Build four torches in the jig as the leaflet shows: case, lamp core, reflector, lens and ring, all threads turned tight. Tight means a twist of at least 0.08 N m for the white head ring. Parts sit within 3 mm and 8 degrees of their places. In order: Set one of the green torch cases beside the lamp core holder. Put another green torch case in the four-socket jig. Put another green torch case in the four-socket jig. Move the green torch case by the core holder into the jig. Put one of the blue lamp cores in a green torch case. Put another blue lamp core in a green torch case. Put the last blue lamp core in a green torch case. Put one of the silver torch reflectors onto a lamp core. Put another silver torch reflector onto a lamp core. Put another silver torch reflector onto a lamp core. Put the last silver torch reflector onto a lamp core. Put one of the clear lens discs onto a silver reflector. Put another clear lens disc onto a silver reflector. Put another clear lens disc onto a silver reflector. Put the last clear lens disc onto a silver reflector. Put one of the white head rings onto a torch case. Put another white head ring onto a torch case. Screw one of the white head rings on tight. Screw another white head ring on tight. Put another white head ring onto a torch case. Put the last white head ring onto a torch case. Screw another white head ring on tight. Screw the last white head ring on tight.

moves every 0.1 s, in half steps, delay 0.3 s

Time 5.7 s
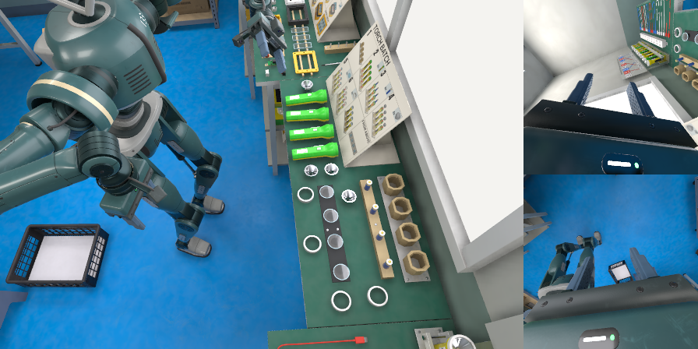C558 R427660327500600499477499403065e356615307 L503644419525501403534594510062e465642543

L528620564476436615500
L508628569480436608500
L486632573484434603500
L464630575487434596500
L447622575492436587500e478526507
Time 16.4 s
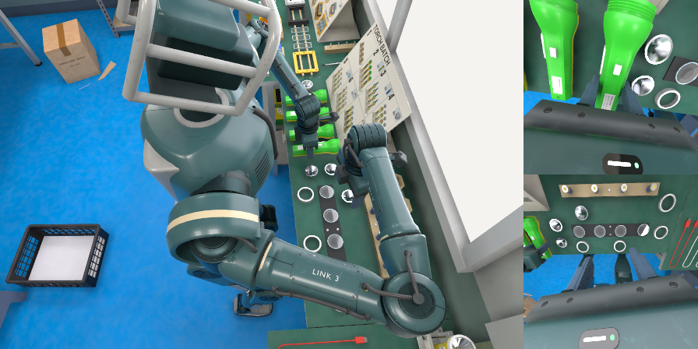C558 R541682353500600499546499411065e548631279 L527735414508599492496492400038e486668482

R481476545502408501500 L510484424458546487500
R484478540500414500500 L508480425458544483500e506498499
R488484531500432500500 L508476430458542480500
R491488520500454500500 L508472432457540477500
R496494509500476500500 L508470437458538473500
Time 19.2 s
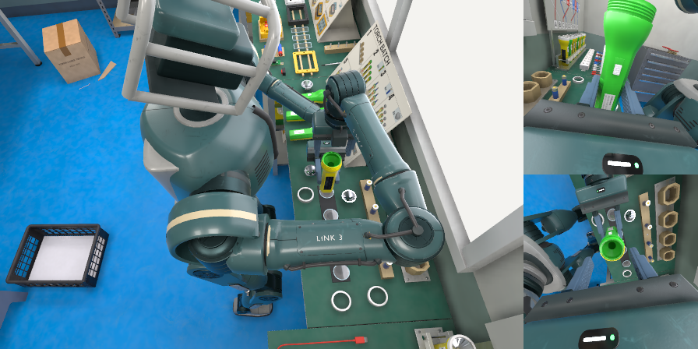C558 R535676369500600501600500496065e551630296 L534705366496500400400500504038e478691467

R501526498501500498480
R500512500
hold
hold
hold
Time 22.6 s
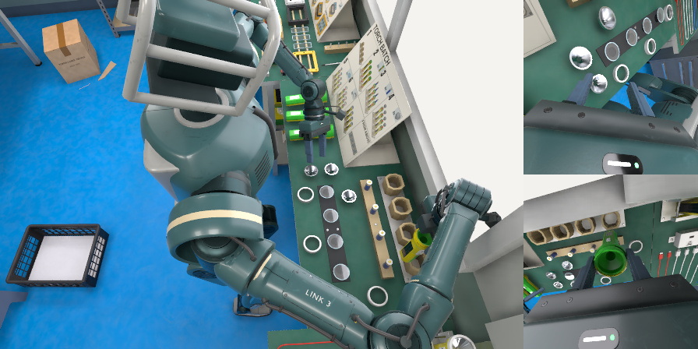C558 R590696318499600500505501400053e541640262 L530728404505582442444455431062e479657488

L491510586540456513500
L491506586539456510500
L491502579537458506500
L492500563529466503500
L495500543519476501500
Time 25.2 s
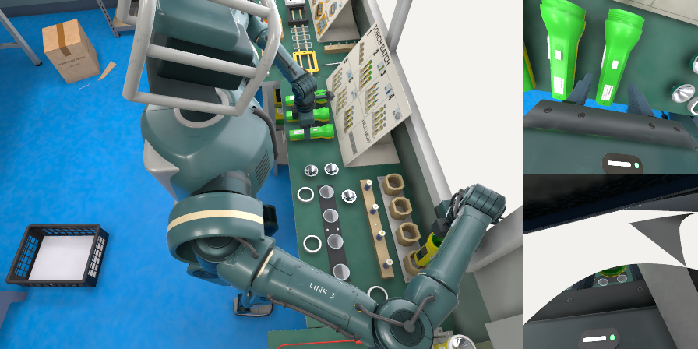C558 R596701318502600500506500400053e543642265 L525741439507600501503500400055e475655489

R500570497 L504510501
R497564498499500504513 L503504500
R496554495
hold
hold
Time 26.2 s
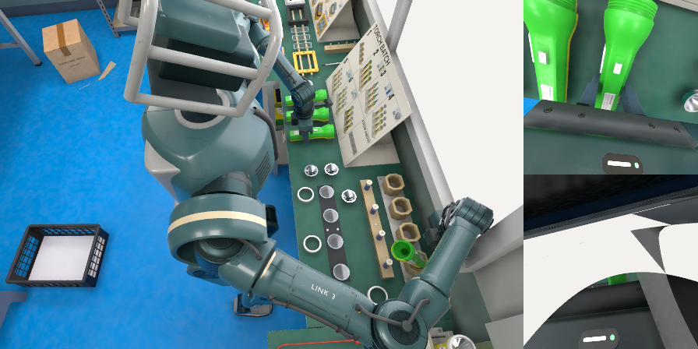C558 R596712318502600500505500400066e542647266 L525747439508600500503500400038e476657488

R484442499 L503450492497504500500
R466430500 L503442478491512499500
R442432510500496500500 L507454451480522498500
R422440528500490500500 L508472425471534497500
R414450552499482502500e501470498 L511484410463542494500
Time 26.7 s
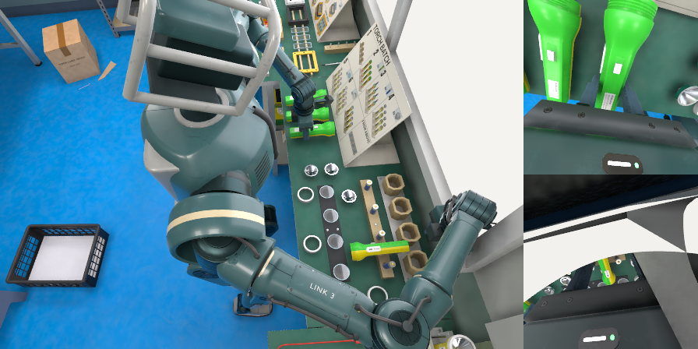C558 R594703318502600500506500400066e541642263 L525739438508600499501499400038e475653489

R412458573499472502500e512474521 L513486404460544491500e517518493
R409464585499460502500 L513486404458544487500e519520491
R411464589500448503500 L511482405458544483500e519520491
R411464589499434502500 L508478408458542480500e517524490
R411464589499424502500 L510472412457540477500e514530488
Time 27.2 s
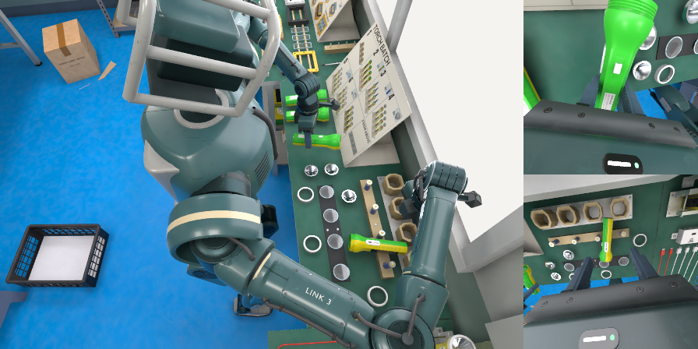C558 R572688331503600500522499403066e542635264 L528732416507594466466470411038e478656488

R414466584499416502500 L510470416457538475500e512532486
R418466579500412503500 L509468421458536473500
R423468575500410503500 L508464425459534469500
R431472567500414500500 L509462431456532465500
R449480552500432500500 L510462436455528463500
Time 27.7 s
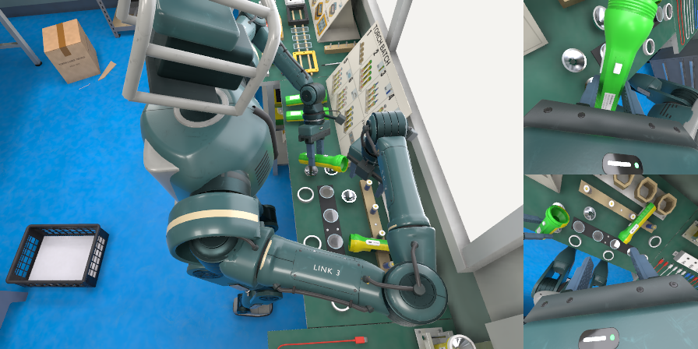C558 R549679355502600500579498438066e549630283 L530725392504572431430452447038e482664485

R466486535499454502500 L509460442456524462500
R484492516500476503500 L507460449457520460500
R495498504 L508460454455518459500
L509462462455514459500
L509464470459510461500
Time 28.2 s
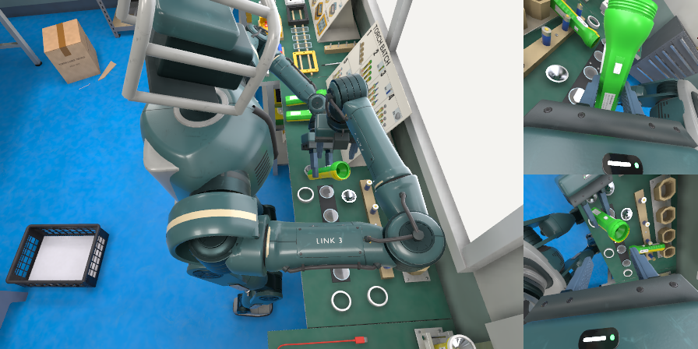C558 R535673369501600500600499496066e551628297 L533715375500538407407466486038e482677478

L505472479469506468500
L503482485477504477500
L502490494488502489500
L501496498
L500500500500500500500
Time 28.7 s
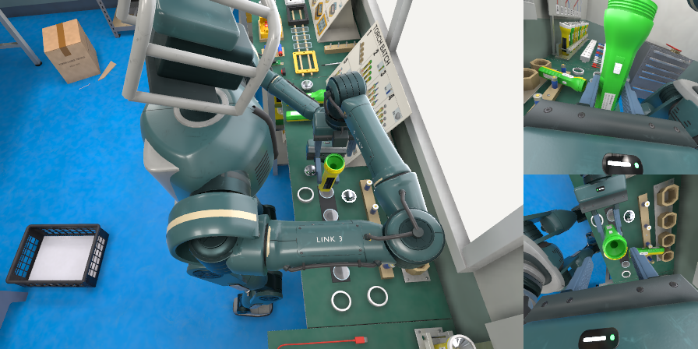C558 R535673369501600500600499497066e551628297 L534706367497504400400496503038e478691467

hold
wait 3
R502514501
R503532500500502500500
R503546500
R504550501
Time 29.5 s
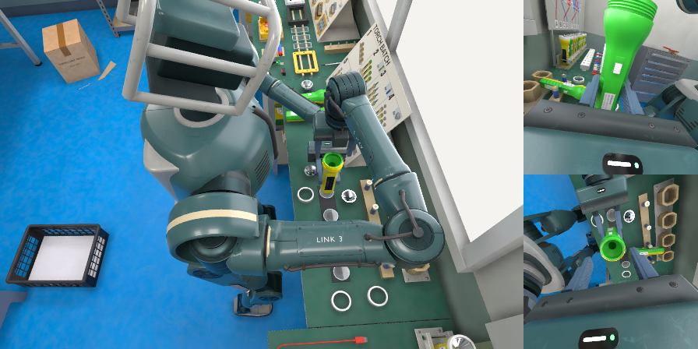C558 R535673369501600501600499497066e551629297 L535705366497500400400500503038e478692466

R503540500
R500526500501500498480
R500512500
hold
hold
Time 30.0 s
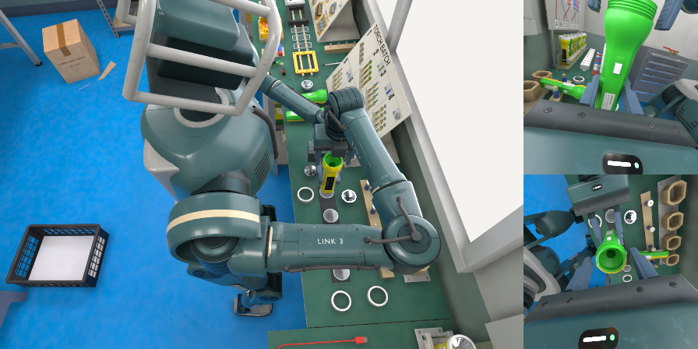C558 R536684369501600500600499496066e551635296 L535705366497500400400499503038e478692466

hold
hold
hold
R500500500500500500490
hold
hold
L500500500500500500512
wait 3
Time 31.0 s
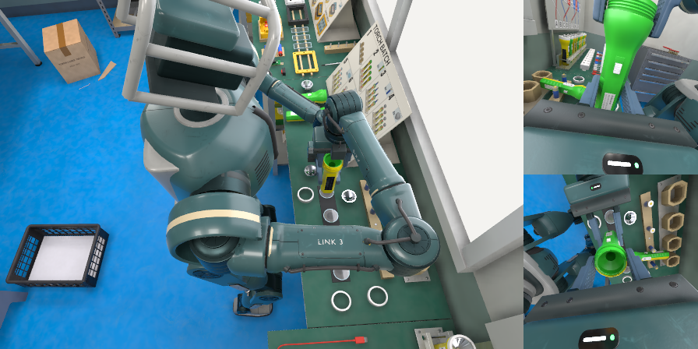C558 R536685369501600501600499496053e551635296 L535705366497500400400500503041e478692466

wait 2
R500500497 L499500502500500500512
R498500489 L499500516
R500500478500504500500 L500502532503500502500
R510500465499514502500 L500510549510498510500
R521504456499530502500 L499518558521496519500e494450547
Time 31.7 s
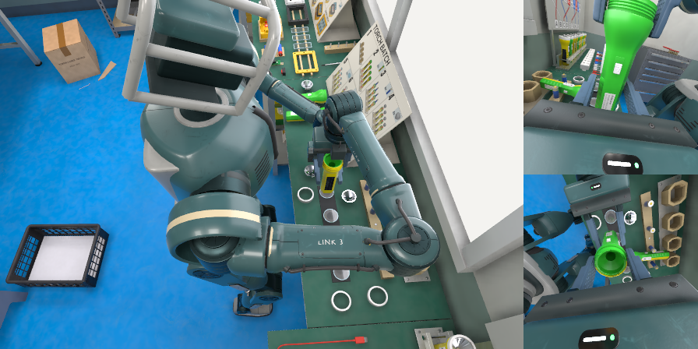C558 R536685369501600501600499496053e551635295 L535705366497500400400500503057e478691467

R537508458500552500500 L494530557533494530500
R551510465500572500500 L490536552541490539500
R563512469500584500500 L489542554545486541500
R572514467500586500500 L491542562547482540500
R580516463500586500500 L489542571547478540500
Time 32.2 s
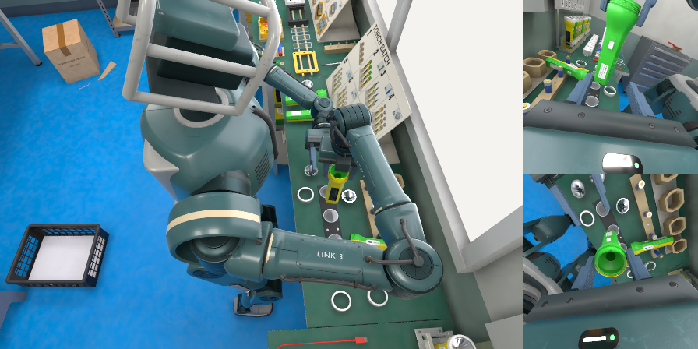C558 R541686359501600501594499467053e549636283 L534710380499519402402482498062e476678478

R588518462500586500500 L490540576546474539500
R596518457500578500500 L489538582545470537500
R603518455500568500500 L490536588545468534500
R604520456498552499500e497502493 L489534595546464532500
R600520462498536499500e500500503 L489530600545462529500
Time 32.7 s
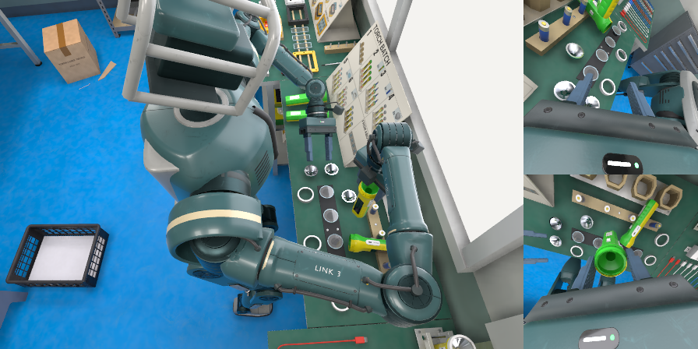C558 R563691349500600500541500409053e547639275 L531721398503559419418455465062e475659488

R587516478501520498500 L489526607544460524500
R573512490501508498500 L488522608544458521500
R552506500500502497500 L487516613543454518500
R532504503 L487512616543452515500
R515500503 L486508617544452511500
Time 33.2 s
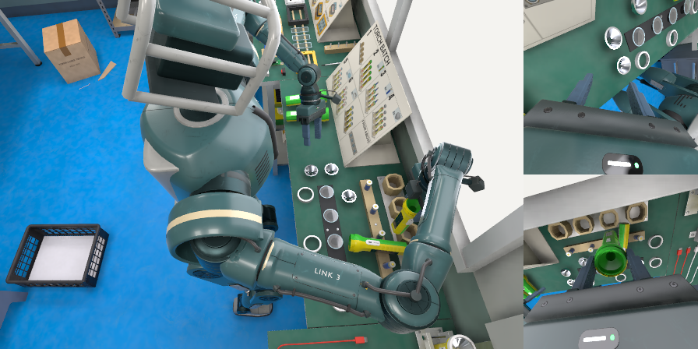C558 R588695339500600500505500400053e548640277 L528729425507588452449462423062e471645491

L487504613541454507500
L490500588533464506500
R499500502 L492498560522476503500
L495500531512488501500
hold
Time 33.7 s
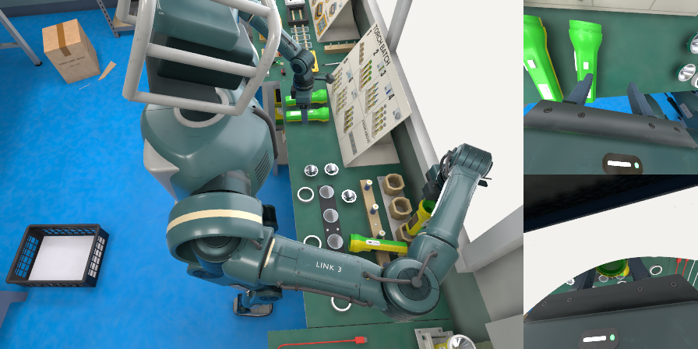C558 R594696339501600500505500400053e548640280 L525732457508600495493495400062e467635492

hold
hold
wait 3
R500508500 L498512499500502500500
R502516501497500500500 L494526498
R502522501 L493540500499504502500
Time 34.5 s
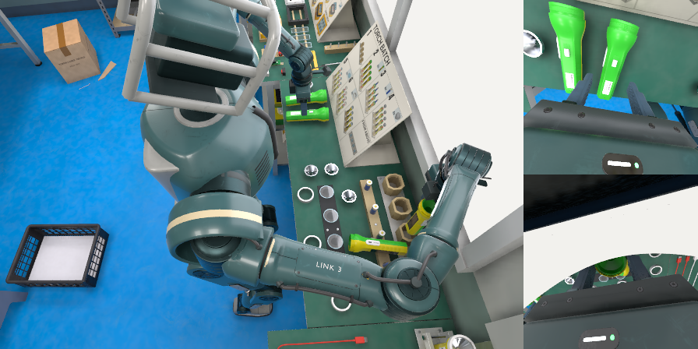C558 R594696339501600500505500400053e548640280 L524732461508600500499500400062e466634492

R500524500 L493548500499504502488
R500528500 L496548499500504500500
R500532500 L498542499
R500542500 L500530500
R498546499 L499520502500500500481
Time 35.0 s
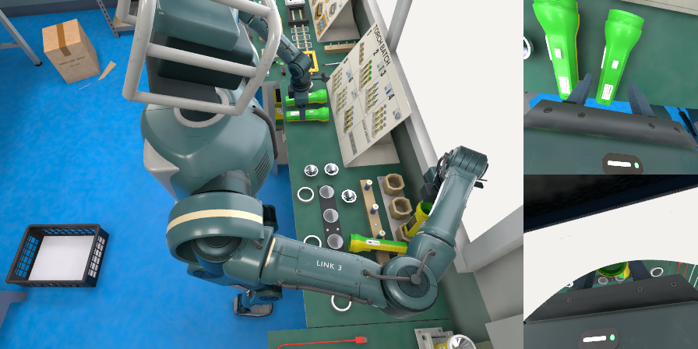C558 R594701339501600499505499400053e548643281 L523741461507600499496500400055e468641492

R500538500
R500522500500500500513 L500502500
R500510500
hold
L500500500500500500491
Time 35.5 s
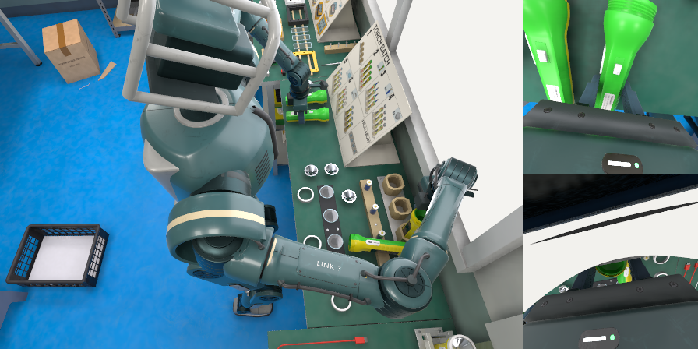C558 R594712339500600499505499400055e548647282 L523747461508600500495500400038e469644491

R499500502
hold
R500498500 L500498500
R500486500 L500486500
R498468499 L501470498
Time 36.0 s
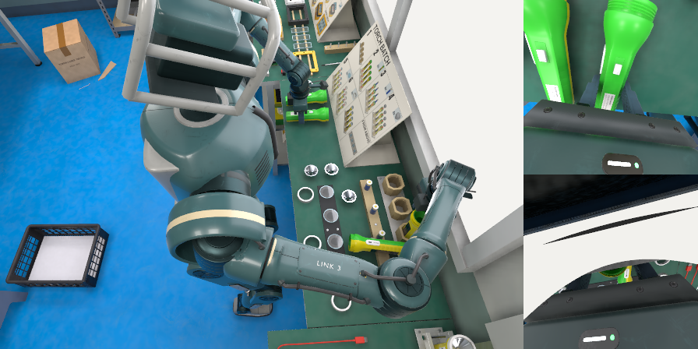C558 R594712339500600499505499400066e548647282 L523747461508600500495500400038e469644491

R488448499 L502452490496502499500
R474434499 L503442475491508499500
R449430503500496500500 L507452444481520499500
R425436513500490500500 L510470412471532497500
R413446530500482500500 L512482392463540494500
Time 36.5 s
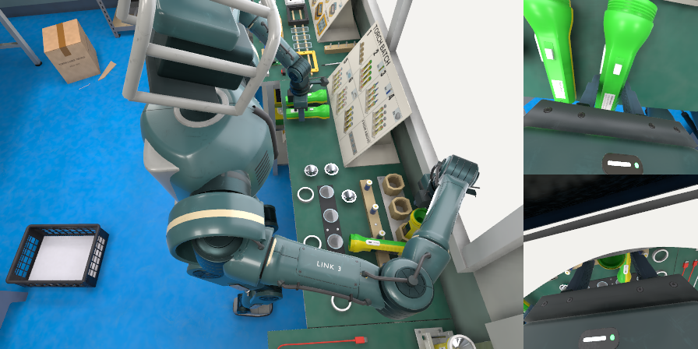C558 R592704339501600499505499400066e548643279 L523739460508600497494498400038e467638492

R406452547500470503500 L514486383460544491500
R402456556500454503500 L515486381458544487500
R402458556500440503500 L514482383457542485500
R406460554500428503500 L514476385458540480500
R412460553500420503500 L515472388457538477500e524544490
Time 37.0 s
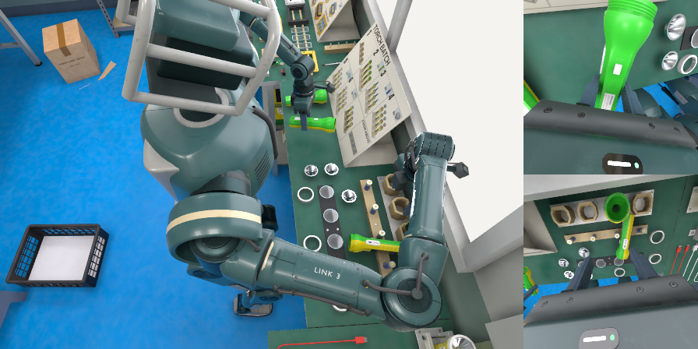C558 R569687349501600499528499404066e548636277 L526731430506592462457468416038e470645491

R418464550502416501500 L513470394457536475500
R423468547502414501500 L512466399458534473500
R430470541500414503500 L509464404457532470500
R440474536499420502500 L511462408457530467500
R454480527499436502500 L511462415456526465500
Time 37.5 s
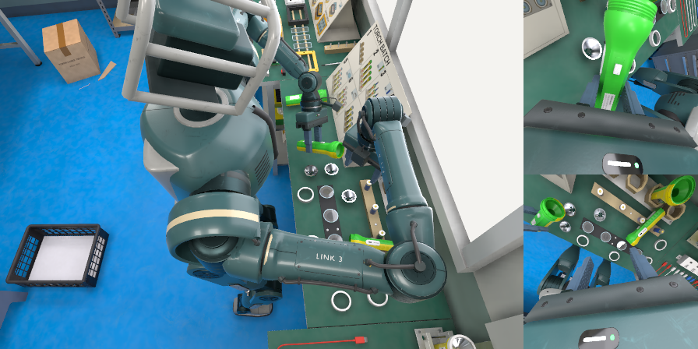C558 R548678361501600500581499441066e550631288 L529725404504572430427454449038e476658488

R470486518502458501500 L511460422456522465500
R484494509502480501500 L512460428456520462500
L511460432455518459500
R500500500 L511462442457512460500
R500500500500500500500 L510464451459508464500
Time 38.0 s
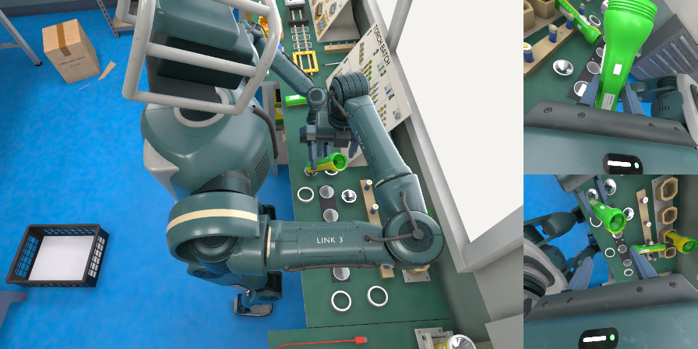C558 R535672369500600500600500495066e551630297 L532714380501537407406467486038e479676479

L506472463467506470500
L504482476478504480500
L502492490490502490500
hold
hold
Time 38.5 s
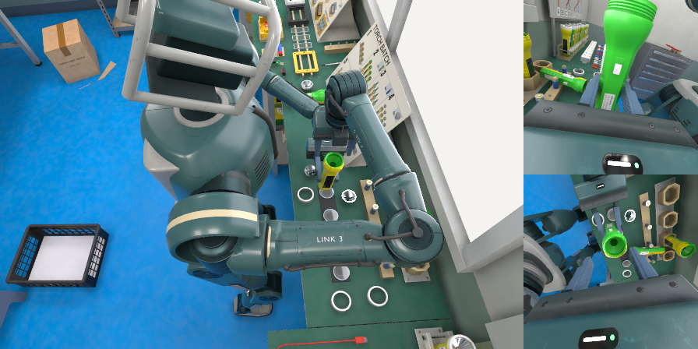C558 R535672369500600500600500497066e551630297 L535705367497501400400498503038e477692466

L500500500500500500500
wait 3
R503510500
R504522501
R504534501
R506540499500500497500
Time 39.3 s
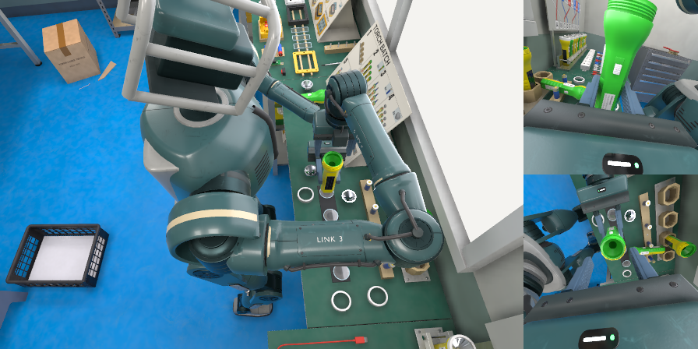C558 R535674369500600500600500496066e551630297 L535705366497500400400500503038e477692466

R503540500
R500536500
R500526500
R501516498500502500480
hold
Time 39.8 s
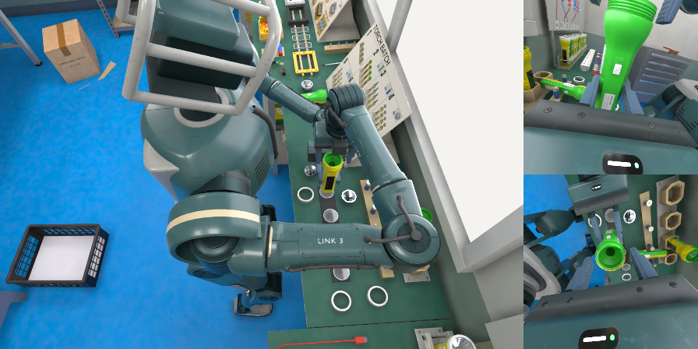C558 R536684369501600500600499496066e551635297 L535705366497500400400500503038e477692466

hold
hold
hold
hold
R500500500500500500490
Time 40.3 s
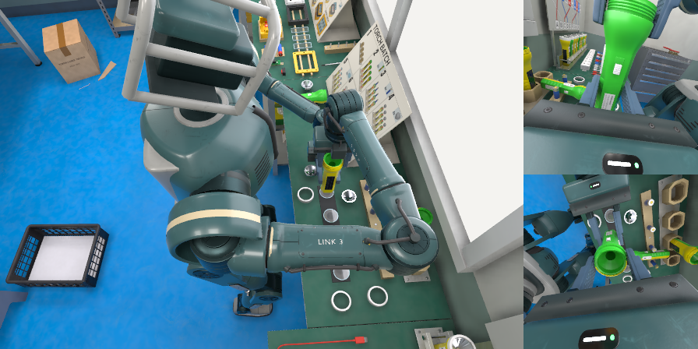C558 R536685369501600500600499495053e551636296 L535705366497500400400500503038e477692466

hold
L498500499500500500512
hold
L500500500
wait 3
L500500503500500500512
R500500490 L500500514e502492511
R500500478e499494477 L501502530502500501500
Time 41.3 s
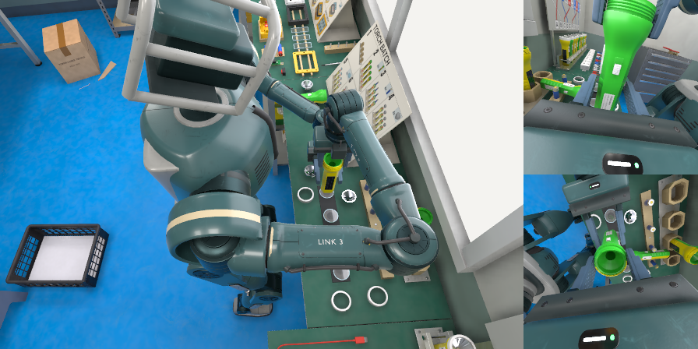C558 R536685369501600500600499495053e551636296 L535705366497500400400500503050e477692466

R507500469500512500500 L500506549509500509500
R519502467500528500500 L496514561517496517500
R534508475500550500500 L494526564528494527500
R548510487500568500500 L494534564536492535500
R559514495500580500500 L492538568540488540500
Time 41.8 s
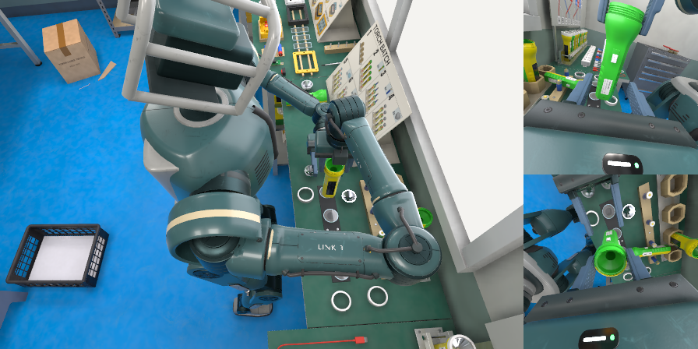C558 R538685363501600500599499486053e551636290 L535706376498506400400493502062e475686472

R567514498500584500500 L491540572542484541500
R574516498500586500500 L489538578543480540500
R583518497500586500500 L490538584543478540500
R594520498500582500500 L490538591542476537500
R606520499500574500500 L491536596542472534500
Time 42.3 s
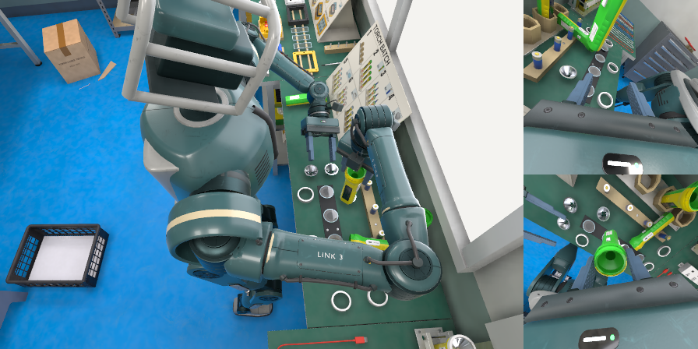C558 R554689361500600500564500423053e550638287 L532716395502542409410462480062e474666485

R608522500500556497500 L490534601540468533500
R602520501500538497500 L490530605540466530500
R588516500500522497500 L489528610541464529500
R572512502501510498500 L489526614540462526500
R551508504 L488522618541460521500
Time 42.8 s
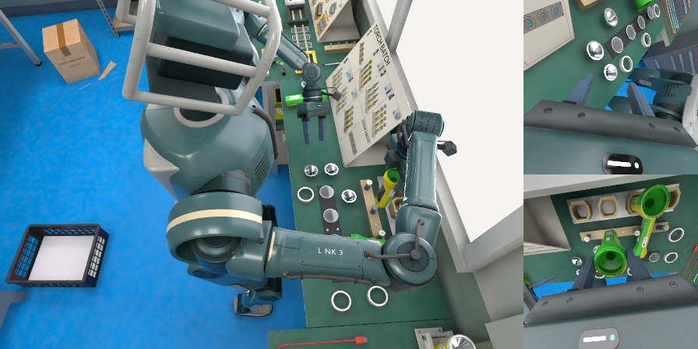C558 R581695360499600500509500400053e551640292 L530726421505574433435451441062e470648491

R531504505 L488518621541458519500
R513500502 L487514623540456516500
L488510626540454513500
L488504626539454510500
L488500618537456506500
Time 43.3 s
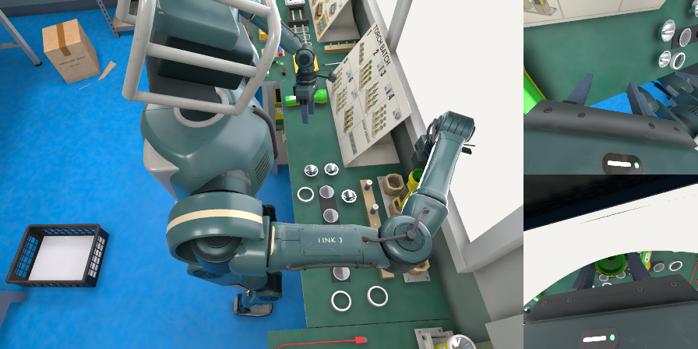C558 R593697360500600500505500400053e551641299 L527731454508594468473471408062e467634492

L491500594529466503500
R500500500 L494500561520478502500
L497498532512488501500
hold
L500500500500500500500
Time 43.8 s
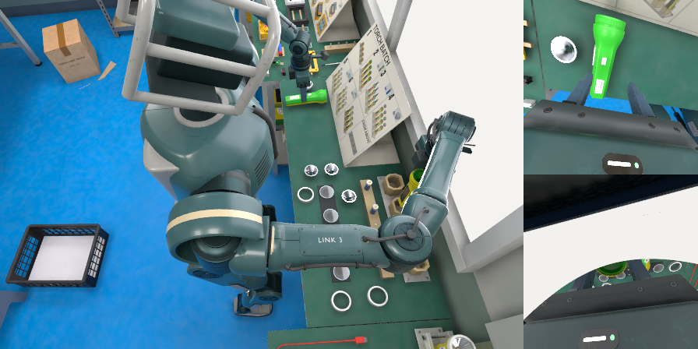C558 R593696360500600500505500400053e551641299 L525732481508600499508499400062e466627491

hold
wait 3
R499508502 L497512498500502500500
R499516502 L494528498500504500500
R499522502498500499500 L493542500499506502500
R499524502 L494548501499506502488
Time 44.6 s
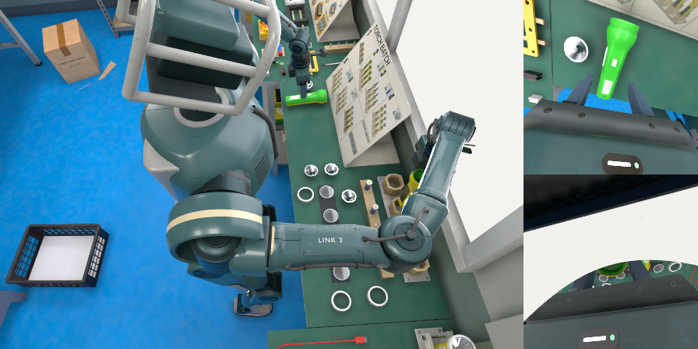C558 R593697360500600500505500400053e551641299 L525732482508600501509500400062e466627491

R500528500 L496548499
R500532500 L497540500
R500540500 L500530500
R498546499 L500520500501500498481
R500538500
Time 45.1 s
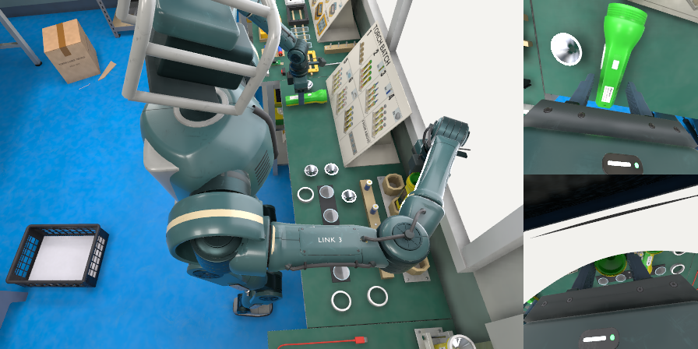C558 R593704361500600499505499400053e551644300 L523744482507600500505500400050e467636492

R500522500500500500513 L500502500
R500508500
R500502500
hold
hold
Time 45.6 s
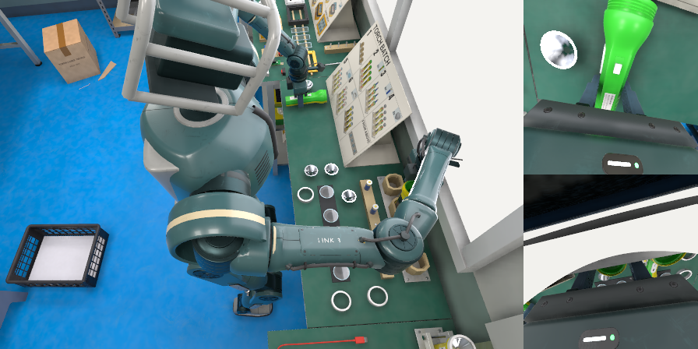C558 R593712360500600499505499400062e550648300 L523747482508600501505500400038e467638492

hold
R500498500 L500500500
R500486500 L500486500
R498470499 L500470497497500500500
R490450498 L502450487496504499500
R477436498 L505442469491512499500
R451432500500498500500 L508452432480524498500
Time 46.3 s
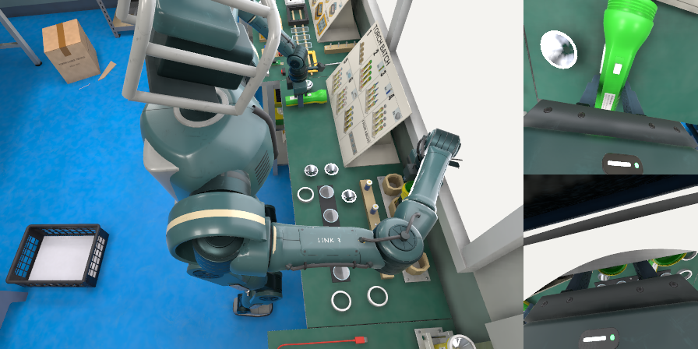C558 R593709361500600499505499400066e550647300 L523744482508600500505500400038e467636492

R427438503500492500500 L510472395469534495500
R409444507500480500500 L512482372463542494500
R402448512499466502500 L514486361460546491500
R398452517500450503500 L514484361458546487500
R400454518500436503500 L513480363458544483500
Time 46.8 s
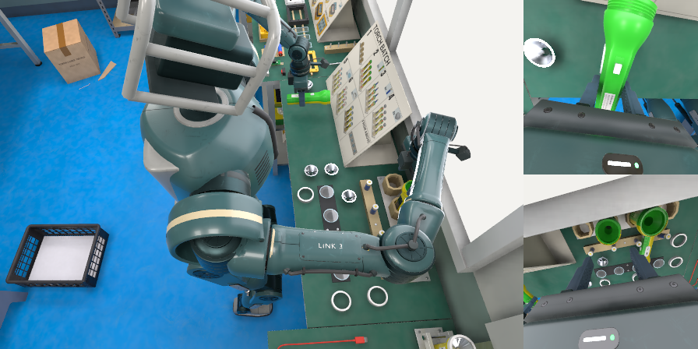C558 R581694361501600500509500400066e551639292 L525734464508598481485483403038e466631492

R405458517499424502500 L514476365458542480500
R414462515499418502500 L511474369457540477500
R421466515500414503500 L512470374457538475500e521560491
R428470513500414503500 L512466379457536470500
R436472511499416502500 L513464384457534467500
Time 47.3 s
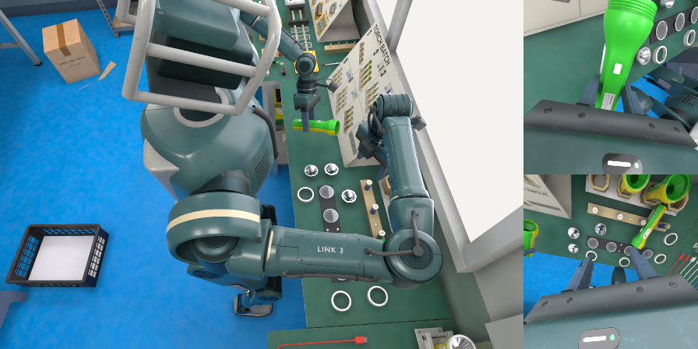C558 R552681366501600500566499425066e551633292 L528728424505580440441454434038e470647491

R444476510499422502500 L509464389458530466500
R457482509500440500500 L511460398458526463500
R472488505500460500500 L510460402456524462500
R486494502499480502500 L511460408455522459500
L511460415455518459500
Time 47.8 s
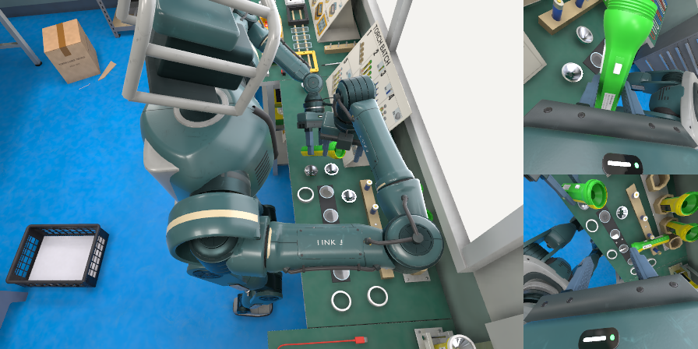C558 R536674369501600500599499488066e551631297 L531718393502549413413458475038e475665485

R500500500 L511462422457514460500
L509464431459510461500
L507472449467506467500
L504480466479502478500e502534465
L501492484490502490500e505514486
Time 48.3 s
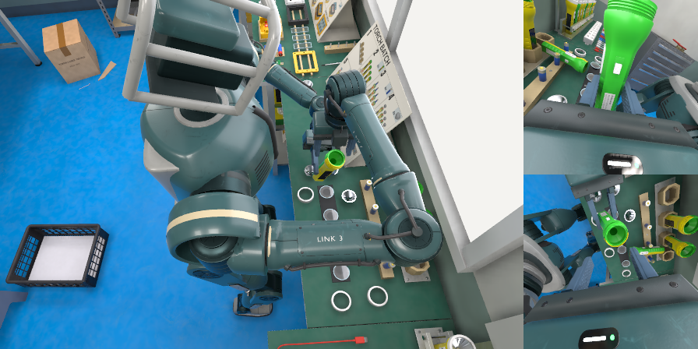C558 R534673369500600499600500497066e551630298 L533708372498514401401486500038e477688470

L501498496
L500500500
L500500500500500500500
L500500500
hold
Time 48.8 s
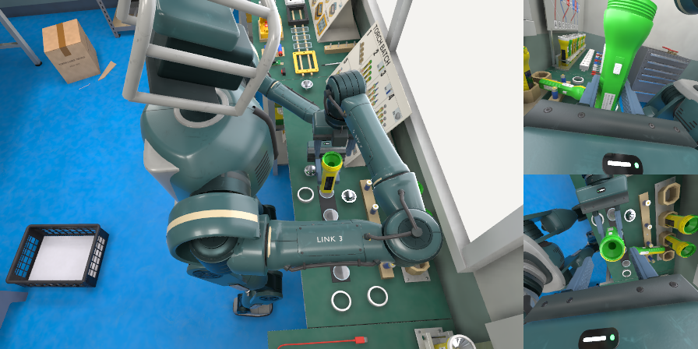C558 R535673369500600499600500497066e551630298 L534705366496500400400500504038e477693466

hold
R501514498503500500500
R504530498503502500500
R504546498
R503550500
R500540500
R500526500500500500480
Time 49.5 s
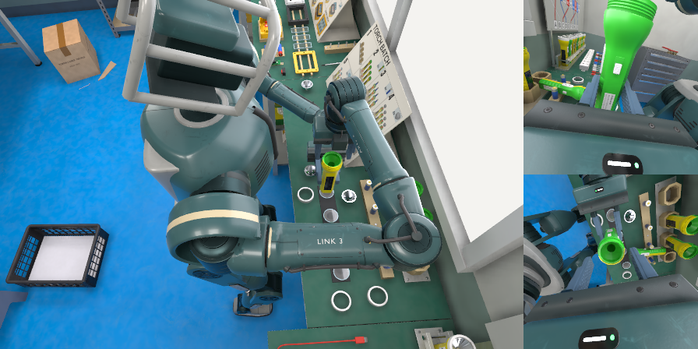C558 R535679369500600501600500496066e551634296 L534705366496500400400500504038e477693466

R500512500
hold
hold
hold
hold
